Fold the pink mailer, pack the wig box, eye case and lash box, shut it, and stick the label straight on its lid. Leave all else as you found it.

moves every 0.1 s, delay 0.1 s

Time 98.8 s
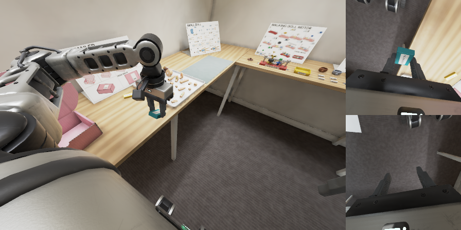C545 R593578261500600500415500552069e621534193 L485577328500600500415500552039e415534326 E532546

B509500555
R500500500 B509501560
B510501565
B511501569
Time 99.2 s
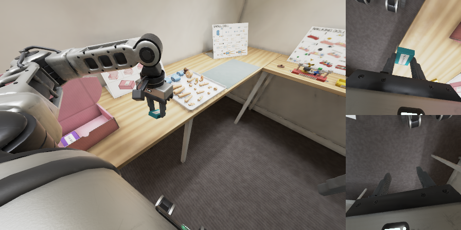C545 R593578261500600500415500552069e621534192 L485577328500600500415500552039e416534326 E532546

L500500500 B512500572
B513500575
B513501578
B513501580
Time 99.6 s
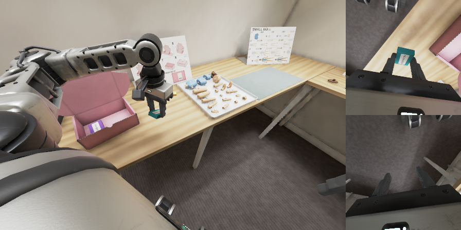C545 R593578261500600500415500552069e621534191 L485577328500600500415500552039e416534326 E532546

L499500500 B513501582
B514501583
B514501584
R499500501 B514501584
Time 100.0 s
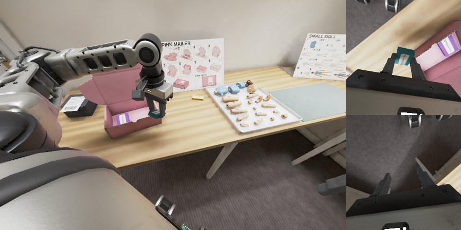C546 R593578261500600500415500552069e621534191 L484577328500600500415500552039e416534326 E532546

B514501584
B514501583
B513501583
B513502581
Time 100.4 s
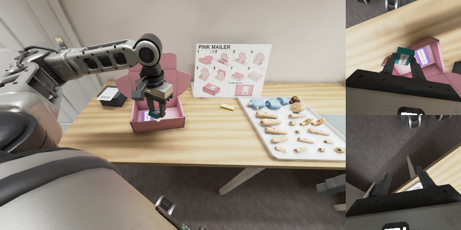C546 R593578261500600500415500552069e621534191 L484577328500600500415500552039e416534326 E532546

B513501579
B513501576
B512501574
B511501570
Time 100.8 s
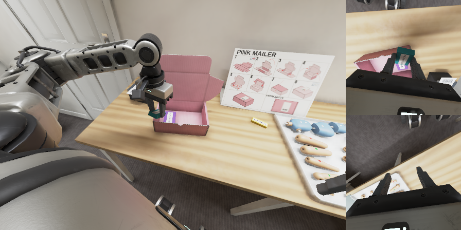C546 R593578261500600500415500552069e621534192 L484577328500600500415500552039e416534326 E532546

B511500567
R501500499 B510500562
B509501558
B509501553
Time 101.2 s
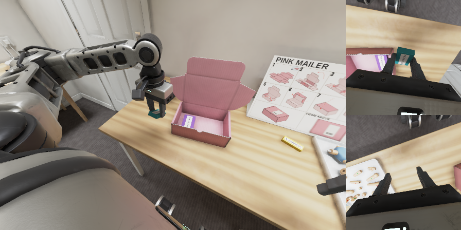C546 R593578261500600500415500552069e621534193 L484577328500600500415500552039e415534326 E532546

L500500500 B508500548
B507500543
R500500499 B506500537
L500500500 B505500531
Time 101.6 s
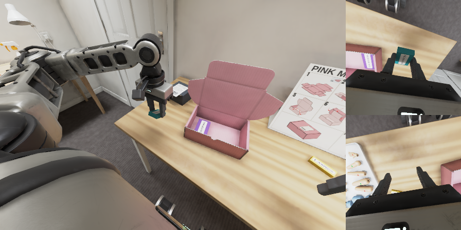C545 R593578261500600500415500552069e621534194 L485577328500600500415500552039e415534325 E532546

B504500525
B503500519
B502500513
R500500499 L501500500
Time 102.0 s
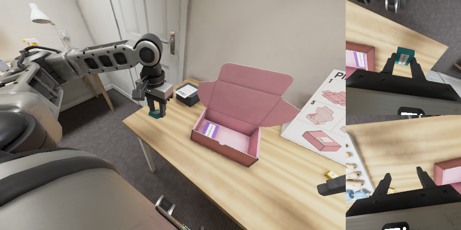C546 R593578261500600500415500552069e622534195 L485578328500600500415500552039e414534325 E532546

hold
hold
hold
hold
E490501
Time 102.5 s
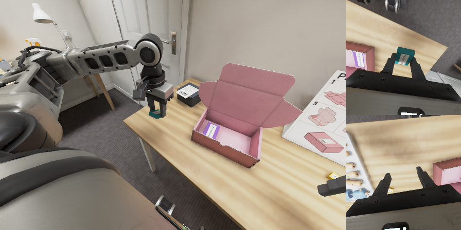C546 R593578260500600500415500552069e622534195 L485578328500600500415500552039e414534325 E532546

E465503
E432506
E405509
E397510
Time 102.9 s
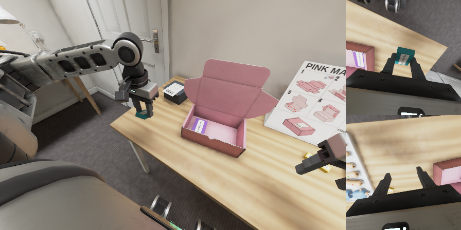C546 R586577276500600500407500537069e626534217 L468577324500600500407500537039e399534309 E522547

E410508
E441505
hold
hold
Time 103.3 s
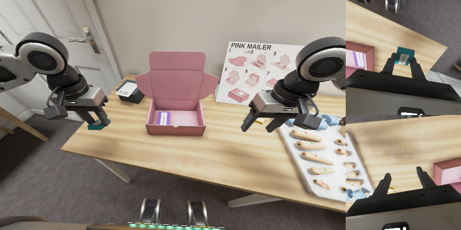C548 R564577304500600500400500502069e623533263 L437577307500600500400500502039e378533268 E501549

hold
hold
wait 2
R511503513500488500493 L521503511505500500500
R523507527500475500500 L543505523511500500500
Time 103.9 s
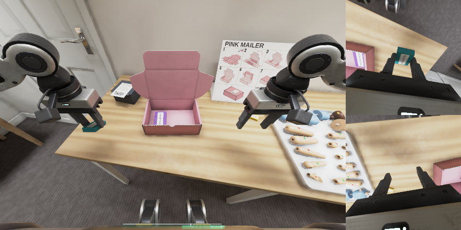C548 R563577306500600500400500499069e622533266 L436577306500600500400500499039e377533266 E500549

R528509532500471500500 L552506527513500500500
R527508531500471500500 L550506527513500500500
R526507531500470500500 L549506526514499500500
R527508532500470500500 L550506526514499500500
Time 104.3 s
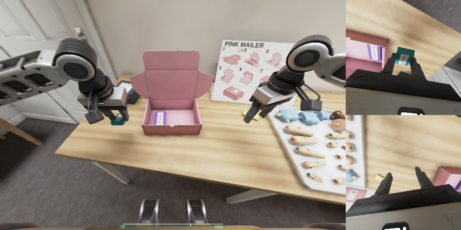C548 R573580318500600500408500460062e622534266 L455579317499599517400499499039e389537283 E500549

R527508532501471500500 L551505527514500500500e542504532
R526509532501471500500 L551505527513500499500e543502528
R527515532501474499500 L550505526513500499500
R527522533501480499500 L549507526513500500500
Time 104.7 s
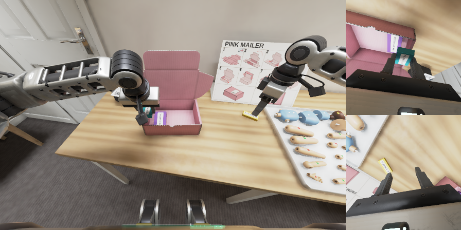C548 R585583332499600499434499425062e620535270 L478582328499593536400500498039e407539298 E500549

R526530531500488500500 L546516522510500500500
R523533526 L540529517507500500500
R513522515 L527541511
R504507506 L514548505e514521498
